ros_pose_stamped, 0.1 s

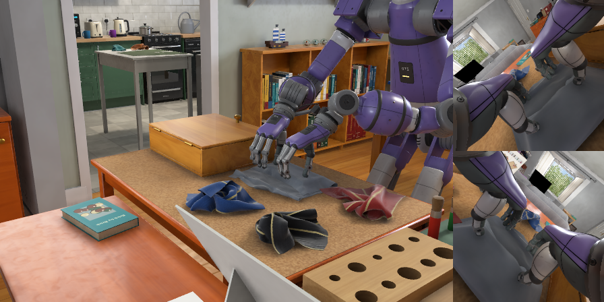R 580 -41 820, 14 0 -99, 95 27 14, 50, tips 15 15 125, 21 79 125, 4 79 125, -13 80 122. L 580 63 820, 14 0 -99, -96 25 -14, 50, tips 15 -14 125, 21 -79 125, 4 -79 126, -12 -80 122. Base. Camera 1370 905 1239, -53 -79 -30, -83 56 -1
right_pose: {position: {x: 0.5803, y: -0.0415, z: 0.8205}, orientation: {x: 0.603, y: 0.794, z: 0.044, w: 0.056}}
right_gripper: {position: 0.0497}
right_thumb: {thumb_x: 0.0146, thumb_y: 0.0146, thumb_z: 0.1245}
right_index: {index_x: 0.0209, index_y: 0.0793, index_z: 0.1251}
right_middle: {middle_x: 0.0039, middle_y: 0.0793, middle_z: 0.1254}
right_ring: {ring_x: -0.0128, ring_y: 0.0799, ring_z: 0.1218}
left_pose: {position: {x: 0.5798, y: 0.0630, z: 0.8200}, orientation: {x: -0.612, y: 0.788, z: -0.044, w: 0.054}}
left_gripper: {position: 0.0502}
left_thumb: {thumb_x: 0.0150, thumb_y: -0.0141, thumb_z: 0.1248}
left_index: {index_x: 0.0208, index_y: -0.0792, index_z: 0.1254}
left_middle: {middle_x: 0.0041, middle_y: -0.0794, middle_z: 0.1256}
left_ring: {ring_x: -0.0125, ring_y: -0.0798, ring_z: 0.1218}
base: {forward: 0.0000, left: 0.0000, turn_left: 0.000}

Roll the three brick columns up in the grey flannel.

right_pose: {position: {x: 0.5803, y: -0.0415, z: 0.8185}, orientation: {x: 0.603, y: 0.794, z: 0.044, w: 0.056}}
right_gripper: {position: 0.0496}
right_thumb: {thumb_x: 0.0148, thumb_y: 0.0147, thumb_z: 0.1245}
right_index: {index_x: 0.0209, index_y: 0.0795, index_z: 0.1251}
right_middle: {middle_x: 0.0040, middle_y: 0.0790, middle_z: 0.1254}
right_ring: {ring_x: -0.0128, ring_y: 0.0801, ring_z: 0.1218}
left_pose: {position: {x: 0.5808, y: 0.0630, z: 0.8185}, orientation: {x: -0.612, y: 0.788, z: -0.044, w: 0.054}}
left_gripper: {position: 0.0500}
left_thumb: {thumb_x: 0.0151, thumb_y: -0.0139, thumb_z: 0.1248}
left_index: {index_x: 0.0208, index_y: -0.0794, index_z: 0.1254}
left_middle: {middle_x: 0.0041, middle_y: -0.0795, middle_z: 0.1255}
left_ring: {ring_x: -0.0125, ring_y: -0.0800, ring_z: 0.1218}
base: {forward: 0.0001, left: 0.0000, turn_left: 0.000}
